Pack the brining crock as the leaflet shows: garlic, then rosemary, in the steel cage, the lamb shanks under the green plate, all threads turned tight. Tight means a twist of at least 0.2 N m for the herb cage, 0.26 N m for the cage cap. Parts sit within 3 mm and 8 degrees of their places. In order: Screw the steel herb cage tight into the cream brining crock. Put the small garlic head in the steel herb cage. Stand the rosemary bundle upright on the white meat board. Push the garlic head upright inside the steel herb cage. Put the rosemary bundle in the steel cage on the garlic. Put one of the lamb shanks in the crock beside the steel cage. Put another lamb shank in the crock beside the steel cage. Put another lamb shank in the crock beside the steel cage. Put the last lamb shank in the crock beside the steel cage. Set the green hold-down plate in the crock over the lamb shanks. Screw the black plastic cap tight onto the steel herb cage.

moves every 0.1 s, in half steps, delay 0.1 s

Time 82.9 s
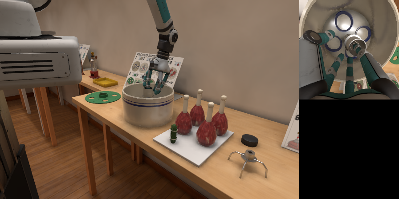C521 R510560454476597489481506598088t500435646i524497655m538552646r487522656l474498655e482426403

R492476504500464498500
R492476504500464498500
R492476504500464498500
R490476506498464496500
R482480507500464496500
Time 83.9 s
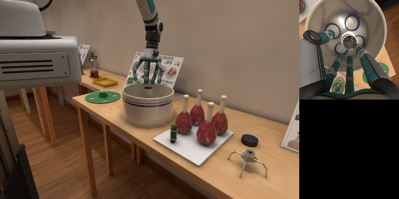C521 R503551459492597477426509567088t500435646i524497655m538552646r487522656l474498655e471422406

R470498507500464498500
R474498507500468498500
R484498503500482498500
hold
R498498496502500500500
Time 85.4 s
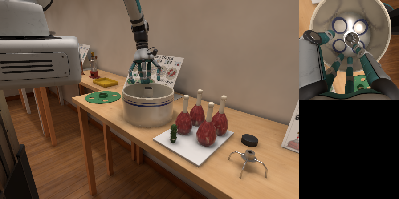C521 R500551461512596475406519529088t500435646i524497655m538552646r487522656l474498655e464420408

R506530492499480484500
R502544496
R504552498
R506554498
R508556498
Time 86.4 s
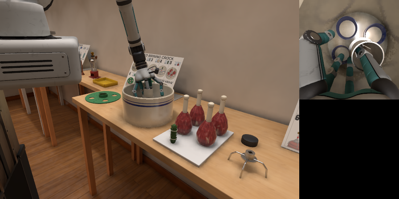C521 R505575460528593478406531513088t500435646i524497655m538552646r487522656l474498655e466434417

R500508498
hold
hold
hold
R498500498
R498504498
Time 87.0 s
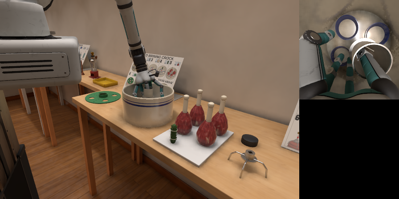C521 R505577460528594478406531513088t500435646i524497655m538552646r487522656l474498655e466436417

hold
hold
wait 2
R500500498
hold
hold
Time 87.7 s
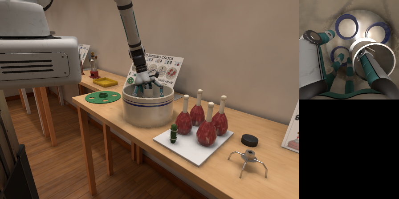C521 R505578460528593478406531513088t500435646i525496655m538552646r487522656l474498655e466437418

hold
R498498496496500502500
R496498494494500504500
R496500494492500506500
R496500494492500508500
hold
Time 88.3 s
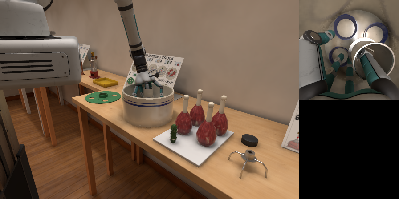C521 R505578459526593475405529512088t500435646i524496655m538552646r487522656l474498655e467438418

hold
hold
R498498498498500506500
R496498496498500510500
hold
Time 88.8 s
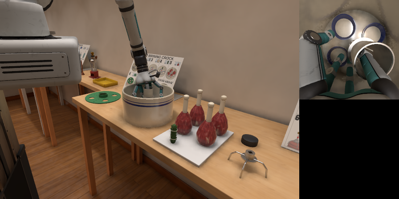C521 R504579459521593472404525511088t500435646i524495655m538552646r487522656l474498655e468439418

hold
hold
R496496498500500506500
R494496498501500512500
hold
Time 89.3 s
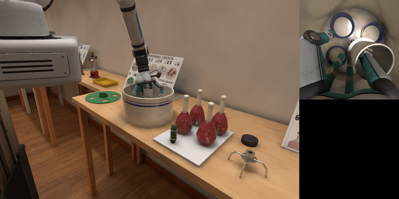C521 R504579459517594471403521511088t500435646i524494655m538552646r487522656l474498655e469439418

hold
hold
R496500498500500504500
R496500496498500508500
R496498496498500508500
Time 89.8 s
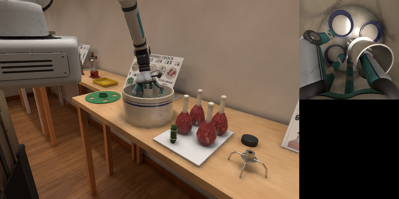C521 R503578459513595471402516511088t500435646i524494655m538552646r487522656l474498655e470439418

R496498496500500508500
hold
hold
hold
R496500498500502504500
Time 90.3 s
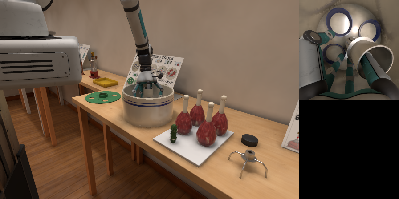C521 R502578459508595471401511510088t500435646i524494655m538552646r487522656l474498655e471440417

R494500498500502508500
R496500498502500508500
R494500496502500508500
R494500496502500510500
R494500496502500510500
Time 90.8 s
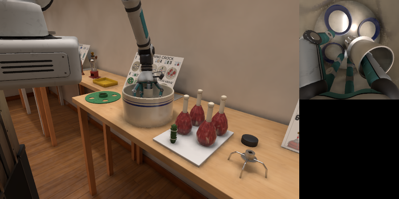C521 R502578459503596471401506511088t500435646i525491656m538552646r487522656l474498655e472440417

R496500498502500508500
R496500498502502506500
R496500496500502504500
R498500496500500502500
hold
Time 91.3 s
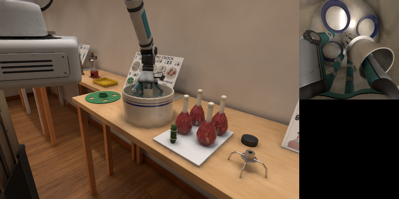C521 R501578459497596472401500511088t500435646i526493656m538552646r487522656l474498655e474441416

hold
R500484498
R502464498502500498500
R508446498504500494500
R510436498504500494500
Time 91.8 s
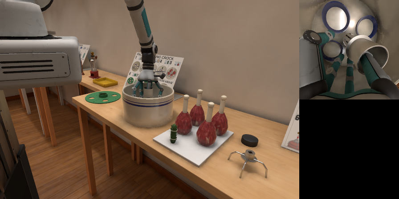C521 R501575459497596472401500511088t500435646i525496655m538552646r487522656l474498655e473438415

R506432498504502494500
R502432498502500494500
R498432496502500492500
R494434496502500492500
R478450497502500494500
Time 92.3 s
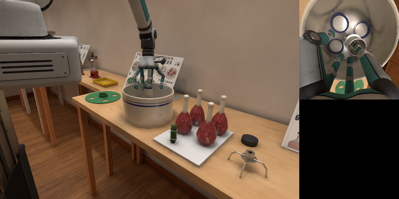C521 R503558459503597475401506511088t500435646i524496655m538552646r487522656l474498655e469425409

R462468498502500494500
R456486500502500496500
R462494502502500496500
R478498499
hold
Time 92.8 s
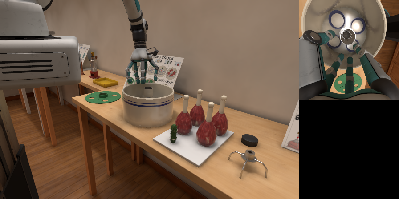C521 R495551459507597477401510511088t500435646i524496655m538552646r487522656l474498655e463418407

hold
hold
R514502497498502496500
R530506497494502490500
R538518496489500484500
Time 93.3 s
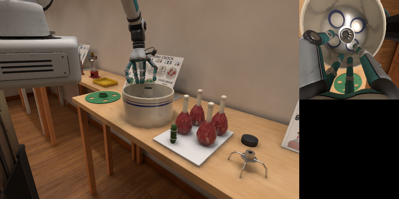C521 R495551460509597477401512512088t500435646i524496655m538552646r487522656l474498655e463418407

R534530499489500484500
R520544497494500490500
R508552496498500494500
R504556496
R502556496
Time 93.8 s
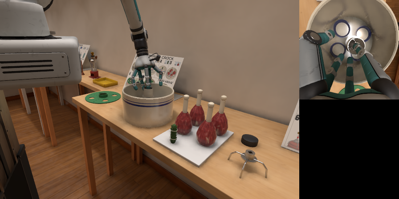C521 R502561459518593469403522511088t500435646i524496655m538552646r487522656l474498655e465427413

R504556496
R504554494
R504546494
R502534496
R502520496
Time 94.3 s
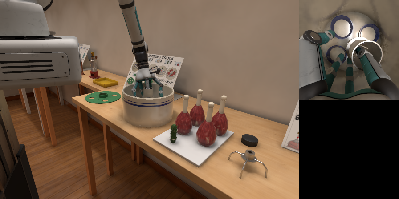C521 R504576459519593469403523511088t500435646i524496655m538552646r487522656l474498655e468438418

R500512498
R500504498
hold
hold
R498498498
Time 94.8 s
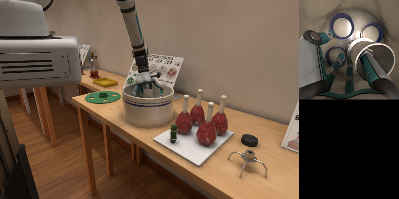C521 R504579459519593470403523511088t500435646i524496655m538552646r487522656l474498655e468440419

hold
R498500498500500502500
hold
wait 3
R498498496500500504500
R496498498500500508500
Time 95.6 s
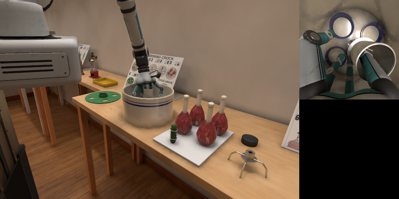C521 R504579459518594470403522511088t500435646i524496655m538552646r487522656l474498655e468441419

R494498498502500510500
R494496498502500508500
R494496496502502508500
R496496496500502508500
R498498498500500506500
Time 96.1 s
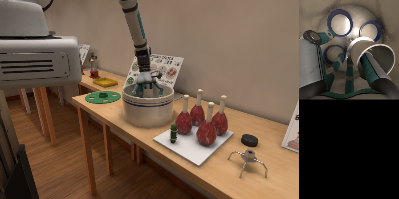C521 R503579459511595471402515511088t500435646i524494655m538552646r487522656l474498655e470440418

hold
hold
hold
R498498496502500502500
hold
R498498498
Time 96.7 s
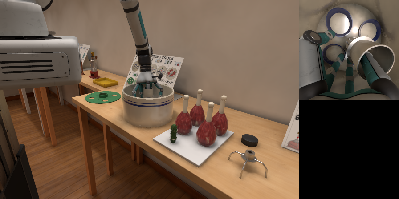C521 R502579459508595471401512511088t500435646i525494655m538552646r487522656l474498655e471440418

hold
R498496498500500496500
R502496498500500492500
R502494496500500490500
R502490496500502492500
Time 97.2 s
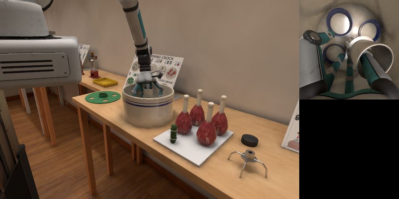C521 R503579459510595471402514511088t500435646i525495655m538552646r487522656l474498655e470440418

R500476498
R496464500502500500500
R494448498504500502500
R496438498504500504500
R498434498504500504500
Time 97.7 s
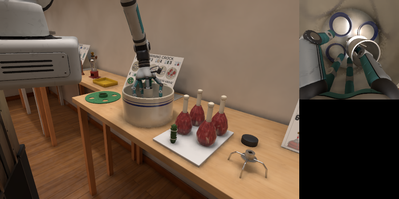C521 R503573459513595471402517512088t500435646i524496655m538552646r487522656l474498655e468434416

R500434496
R500434496502500504500
R496438494504500504500
R480452497504500504500
R462470500502500504500
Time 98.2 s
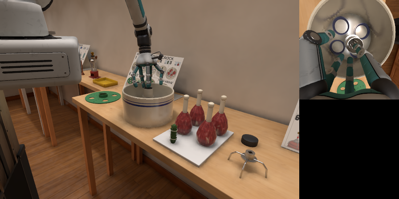C521 R502556459510596475402514512088t500435646i524496655m538552646r487522656l474498655e466422408

R458486502502500502500
R464496502502500502500
R480498499
R494498496
hold
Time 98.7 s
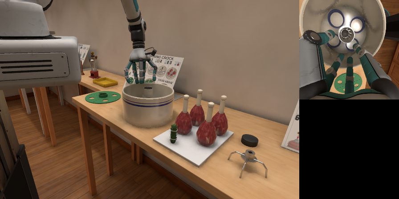C521 R494551460508597477401511512088t500435646i524496655m538552646r487522656l474498655e462418407

hold
Rt500498501i503499501m501501501r498502501l497499501
Rt500492502i519493502m505506502r488515502l482492502
Rt500486502i540484499m510513502r474533499l461483499
Rt500482500i549480494m512517500r467541492l453479493
Rt500485498i545482489m510514498l455480489
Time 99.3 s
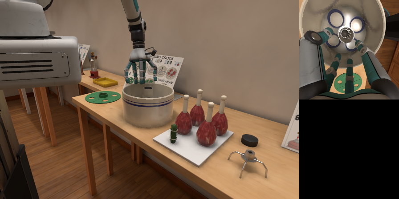C521 R494551460508597477401511512102t500429648i534493657m541557648r481530657l465494657e462417407

Rt500489498r480525489l470487489
Rt500493499m502503499
hold
Rt500499500
R498496494t500504500i498500500m499498500r501500500l501501500
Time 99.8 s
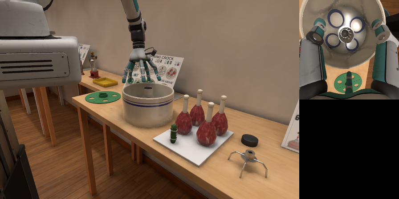C521 R494551460508597477401511512158t500408647i585473647m553573647r448572647l416472647e462418407

R499486484502502500500t500508500i495502500m497496500r503496500l505502500
R503476466504504502500t500510500i492503500m495493500r505493500l508503500
R507474436506508502500t500510500i491503500m494492500r506492500l509503500
R512476409508510502500t500509500i490503500m494492500r506492500l510503500
R517482395510512504500t500507500i490503500m494492500r506491500l510503500
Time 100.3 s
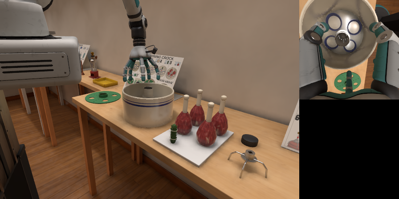C521 R494548455507597479402510514149t500418647i578475647m549567647r452567647l422475647e463412401

R523488393510512504500t500505500i489503500m494491500r506491500l510503500
R531492393508512502500t500505500i489503500m493491500r506491500l511503500
R537494394508512502500t500506500i489504500m493491500r506491500l511503500
R546496398510512502500t500507500i489504500m493491500r507491500l511504500
R552498400510512502500t500508500i489504500m493491500r507491500l510504500
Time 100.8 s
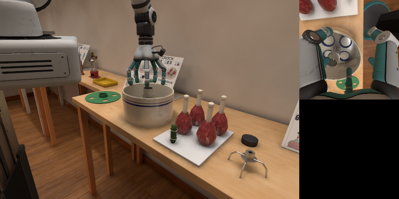C521 R502545425502599488404505527118t500430647i561480647m538552647r462552647l439480647e466400383

R558498403508512502500t500508500i489504500m493491500r507491500l511504500
R562498409508512500500t500509500i489504500m493491500r507491500l511503500
R568498415510512500500t500509500i489504500m493490500r507491500l511503500
R572502417508510500500t500509500i489503500m493490500r507490500l511504500
R573512425506506500500t500509500i489503500m493490500r507490500l511504500
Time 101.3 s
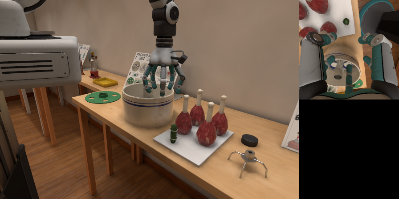C521 R516545403500600497407501537090t500441647i546485647m529541647r471540647l453485647e473397369

R569530437502504500500t500510500i495501500m497495500r503495500l505502500
R552558458t500511500i496501500m497496500r503496500l505501500
R531578475t500511500i498501500
R511570487t500504498i494502498m496495498r504495498l506502498
R502548494t500512496i482506493m489485493r511484493l518506493
